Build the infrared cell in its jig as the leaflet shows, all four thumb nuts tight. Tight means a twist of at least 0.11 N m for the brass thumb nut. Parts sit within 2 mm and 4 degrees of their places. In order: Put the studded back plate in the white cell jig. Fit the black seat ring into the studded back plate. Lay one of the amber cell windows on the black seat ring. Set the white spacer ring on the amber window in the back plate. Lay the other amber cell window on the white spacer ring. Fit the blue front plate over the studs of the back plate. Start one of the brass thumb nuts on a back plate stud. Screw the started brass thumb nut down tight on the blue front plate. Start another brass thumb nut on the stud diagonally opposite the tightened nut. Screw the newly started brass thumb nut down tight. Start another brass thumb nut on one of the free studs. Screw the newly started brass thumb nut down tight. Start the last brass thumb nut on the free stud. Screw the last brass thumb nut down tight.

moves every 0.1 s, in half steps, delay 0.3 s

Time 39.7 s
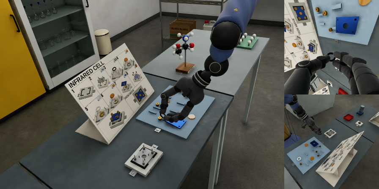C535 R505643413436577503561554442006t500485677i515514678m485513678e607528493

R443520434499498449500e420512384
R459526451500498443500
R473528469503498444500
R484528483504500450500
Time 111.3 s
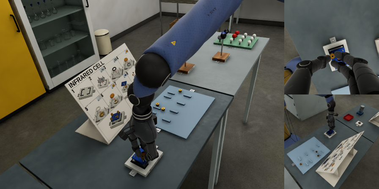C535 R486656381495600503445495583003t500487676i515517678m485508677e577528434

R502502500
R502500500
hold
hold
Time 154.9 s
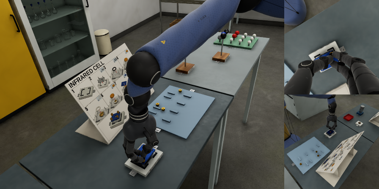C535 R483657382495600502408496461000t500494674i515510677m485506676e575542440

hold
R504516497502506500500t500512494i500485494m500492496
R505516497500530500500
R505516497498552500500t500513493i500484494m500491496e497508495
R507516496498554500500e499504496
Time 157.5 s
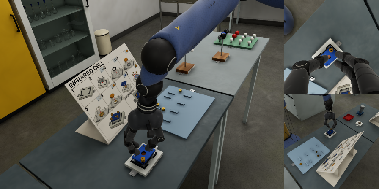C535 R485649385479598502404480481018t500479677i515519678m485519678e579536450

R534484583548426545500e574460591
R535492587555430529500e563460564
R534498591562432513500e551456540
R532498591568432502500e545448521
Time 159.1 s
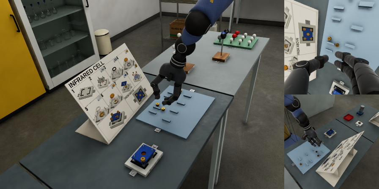C535 R507649453469595506589532468017t500479677i515519678m485519678e614494476

R500522498498490482500e466556503
R501508496e483532506
R503502495
R501498496500500500500
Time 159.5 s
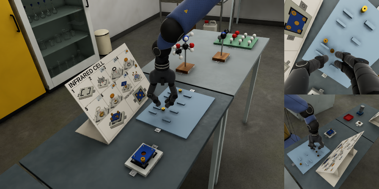C535 R507657455499600500600501497017t500479677i515519678m485519678e602505470

hold
hold
hold
hold
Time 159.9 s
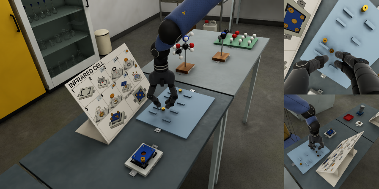C535 R507658455500600500600500498017t500479677i515519678m485519678e601508471

hold
R502500500
R501506504e497524515
R501516506e496540529
R501524506e495550534
R501526504e494552532
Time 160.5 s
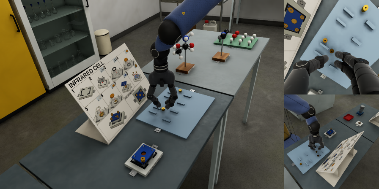C535 R507658456500600500600500498017t500479677i515519678m485519678e601508471

R502526500e494554530
R500518498e494542522
R502510498e495532513
Re498520509
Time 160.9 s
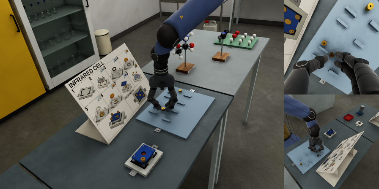C535 R507664457500600500600500498017t500479677i515519678m485519678e601516478

hold
hold
hold
hold
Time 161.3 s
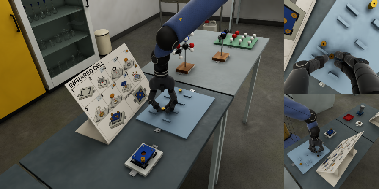C535 R507666457500600500600500498017t500479677i515519678m485519678e601522481

R499498496
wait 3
Rt500505500i500495500m500495500
hold
Rt500505500i500495500
Ri500494500m500495500
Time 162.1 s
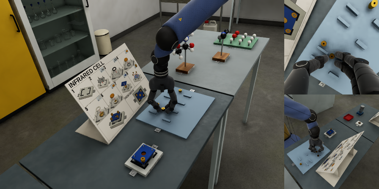C535 R507666457500600500600500498017t500480677i515519678m485519678e601522481

Rt500500499i500499500m500495500
Rm500495500
Rm500495500
Rt500503499i500496499m500500499
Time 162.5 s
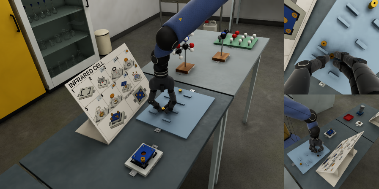C535 R507666457500600500600500498009t500483677i515515679m485514678e601522481

Rt500506498i500494498m500499498
hold
R500496498
R500494498t500504499e499512506
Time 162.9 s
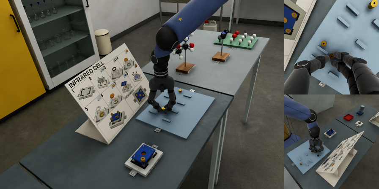C535 R507666457500600500600500498006t500483676i515515679m485509678e600522481

R502486498i500494498e503518516
R502474498e506518519
R502464498e508518521
R502462498e507510515
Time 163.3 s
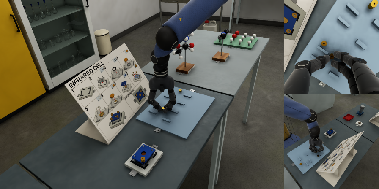C535 R507666457500600500600500498004t500484676i515515678m485508676e601522482

R501470496e501504504
R499480496
hold
R502496498
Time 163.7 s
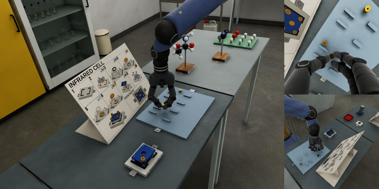C535 R507659457500600500600500498004t500484676i515515678m485508676e603524486

hold
hold
hold
R501492494504494507500
R499486488505484515500
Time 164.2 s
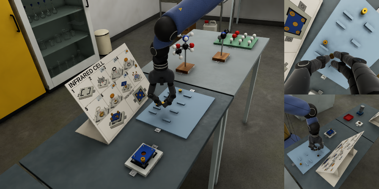C535 R507657457500600500600500498004t500484676i515515678m485508676e604523486

R497472474512464530500
R491462455522442544500
R484456432530426553500
R478458417536420554500
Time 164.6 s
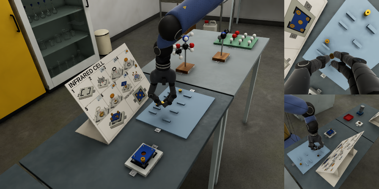C535 R506656456492600502599508507004t500484676i515515678m485508676e606521488

R475462409543422548500e507492503
R472468408546426541500e495532515
R468478407545428527500e481528498
R466488405546428513500
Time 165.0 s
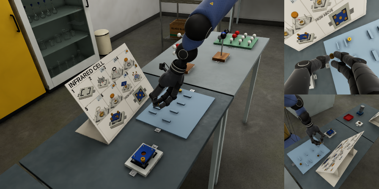C535 R502647441453588509572533561004t500484676i515515679m485508676e613511490

R464494399546428494500
R465500401544428478500
R466506415537430464500
R468514427533432454500
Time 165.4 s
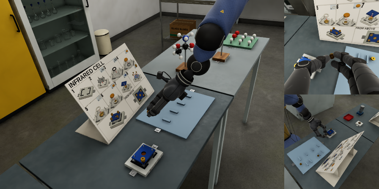C535 R493643419437577504518509598004t500484676i515515679m485508676e606511481

R474518444526434450500e437520407
R479520459520438451500e441534412
R484524473516444452500
R490526480511454455500
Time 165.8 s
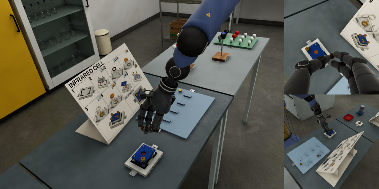C535 R488646404459591500471487595004t500484676i515515679m485508676e597507463

R495524487506468462500
R499518494501484477500
R502510498500496492500
R503504504502500498500
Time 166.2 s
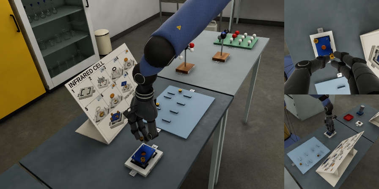C535 R485652399493600500435495576004t500484676i515515679m485508676e585513442

hold
hold
hold
hold
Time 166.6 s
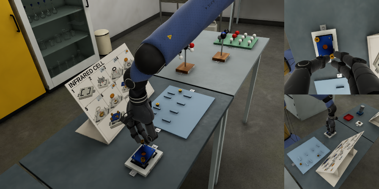C535 R485654399500600500431500573004t500484676i515515679m485508676e582516434

hold
R502496498
hold
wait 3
R502502500
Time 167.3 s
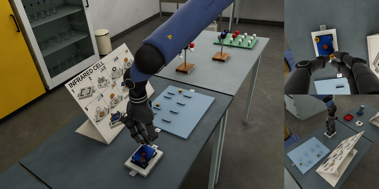C535 R485654399500600500431500573004t500484676i515515679m485508676e582516434

R504504499
R504510499
R504512497
R504512497
R502506498
hold
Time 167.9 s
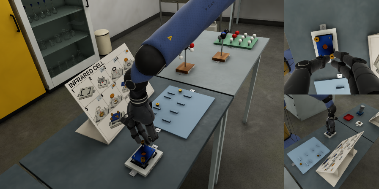C535 R485656399500600500431500573004t500484676i515515679m485508676e581517434

hold
hold
hold
hold
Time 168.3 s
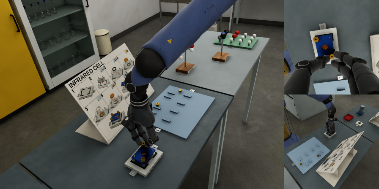C535 R486658399500600500431500573005t500484676i515515678m485508676e581518434

R502498498500522500500
R504498497500548500500
R503498495498576500500
R503498493498598500500
R503498493500610500500
R501498494500612500500
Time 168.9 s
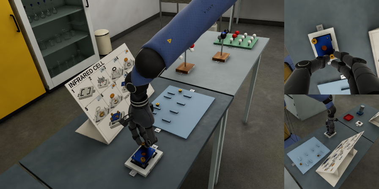C535 R486658399500600500445500583005t500484676i515514678m485508676e580520436

R500498492500610500500
R498498492500610498500
R497498495500608498500
R497498495500606500500
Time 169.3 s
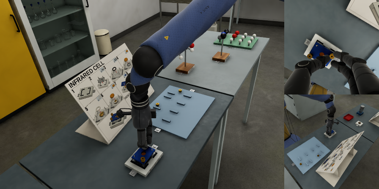C535 R486658397499600500520501598005t500484676i515514678m485508676e579529444

R497498496500606500500
R496498499500606500500
R496498499502604498500
R496498501500604498500
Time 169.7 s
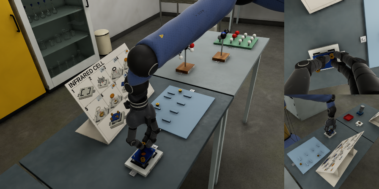C535 R485658396500600499585501553005t500484676i515514678m485508676e578539448

R496498501500604500500e494536501
R498498502500602500500
R498498502500602500500
R499500504500602500500
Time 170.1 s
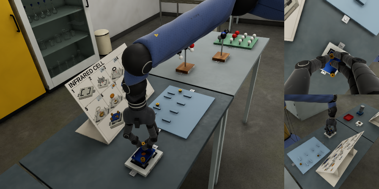C535 R484658396500600500597500478005t500484676i515514678m485508676e577548450

R499498504500600500500
R500498502500596500500e495524495
R500498502500596498500e496512493
R500498502500596500500e497508495
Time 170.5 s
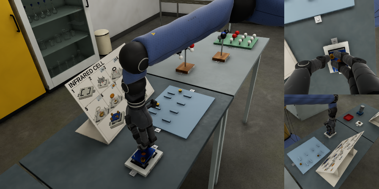C535 R483658397499600500554500416004t500484676i515514678m485508676e576555452

R503498504500596500500e497506496
R503498504500596500500e500504500
R503498504500596500500e500506500
R505498503500596500500e500502500
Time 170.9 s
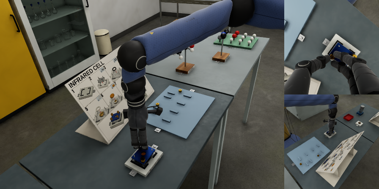C535 R483658398500600500485500401004t500485676i515514678m485508676e576558452

R507498503500594500500e500504502
R507498503500592500500e500504502
R506498501500592500500e500504500
R506498501500592500500e500504500
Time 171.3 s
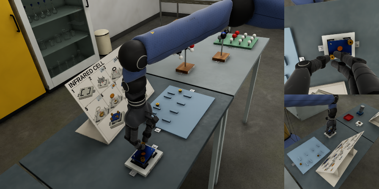C535 R483658399500600500423500436004t500485676i515514678m485508676e576558453

R506498501500586500500e499490496
R506498501500576500500e501472494
R504498501500552500500e500470492
R504498501
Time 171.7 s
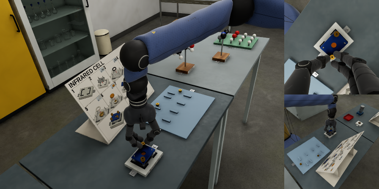C535 R484658399500600500400500499004t500485676i515514679m485508676e577558454

R502498502500504500500
R502498502
hold
hold
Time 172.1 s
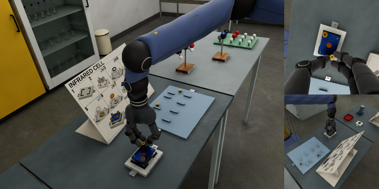C535 R485658399500600500407500537004t500485676i515514679m485508676e577552454

R502498502500498500500t500502499i500495498e499496494
R502496500500494500500t500501500i500499500e498488490
R504492497500482500500t500499500i500501500m500501500e498486490
R505490495500462500500t500498500i500502500m500503500e498486490
R505490493500434500500e499478488
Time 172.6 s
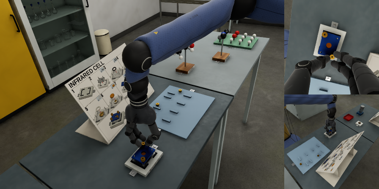C535 R485658399500600500407500537004t500485676i515514678m485508676e577551453

R505490493500410500500t500499500i500500499e498470482
R503492495500400500500e501468484
R500496500500398502500m500503501e501470485
R498498502500398502500m500504501
